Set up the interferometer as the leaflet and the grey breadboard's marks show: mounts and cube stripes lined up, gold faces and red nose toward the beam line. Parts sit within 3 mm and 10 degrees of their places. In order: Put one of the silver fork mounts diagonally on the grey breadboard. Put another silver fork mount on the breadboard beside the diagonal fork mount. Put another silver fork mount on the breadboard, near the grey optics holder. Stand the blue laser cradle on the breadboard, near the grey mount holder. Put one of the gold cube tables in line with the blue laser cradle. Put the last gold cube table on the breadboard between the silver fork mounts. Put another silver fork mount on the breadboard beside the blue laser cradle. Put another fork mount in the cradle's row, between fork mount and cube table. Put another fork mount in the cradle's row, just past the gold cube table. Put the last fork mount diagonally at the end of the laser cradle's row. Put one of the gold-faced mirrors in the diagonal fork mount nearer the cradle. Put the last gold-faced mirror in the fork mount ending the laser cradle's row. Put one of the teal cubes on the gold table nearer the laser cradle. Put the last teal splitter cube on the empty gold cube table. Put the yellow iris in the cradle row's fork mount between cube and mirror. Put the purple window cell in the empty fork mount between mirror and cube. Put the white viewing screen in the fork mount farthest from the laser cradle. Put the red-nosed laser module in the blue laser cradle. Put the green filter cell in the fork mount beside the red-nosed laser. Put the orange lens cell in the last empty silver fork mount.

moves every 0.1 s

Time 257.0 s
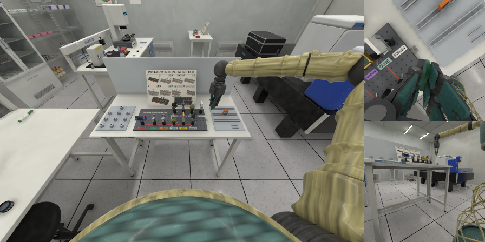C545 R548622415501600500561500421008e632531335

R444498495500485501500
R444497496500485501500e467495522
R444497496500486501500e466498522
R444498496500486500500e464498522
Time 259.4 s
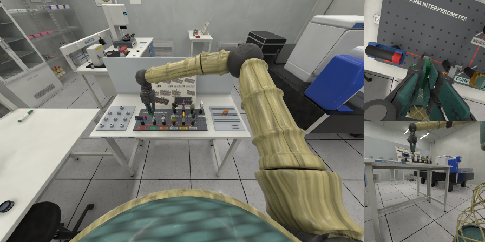C545 R446631407500600500600500501008e554538367

R500501499
hold
hold
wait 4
R501500500
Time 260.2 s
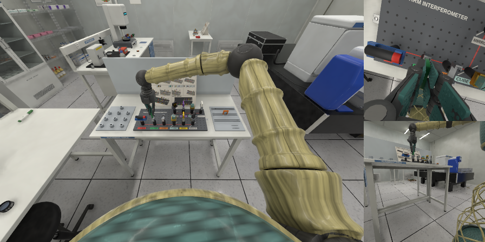C545 R446631407500600500600500501008e554538367

hold
hold
hold
R499498500
hold
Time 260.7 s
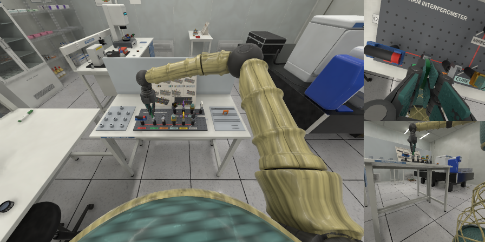C545 R446631407500600500600500501008e554538367

R500497499499500500500
R500498499
R500501500
R499504500
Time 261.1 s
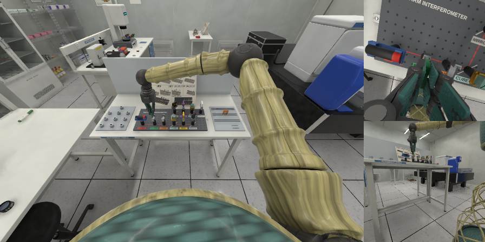C545 R446630407500600499600500501008e554538367

R499507500
R500508500
R500509500
R500508499
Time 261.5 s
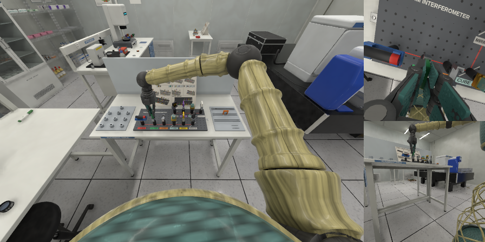C545 R446634407500600499600500501008e553539368

R500507499e501507502
R500506500
R500504500
hold
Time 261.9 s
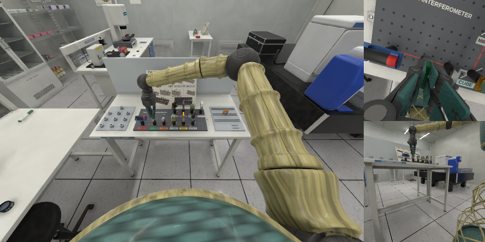C545 R446637407500600499600500501008e553541368

hold
R500500499500500500517
R500500500
hold
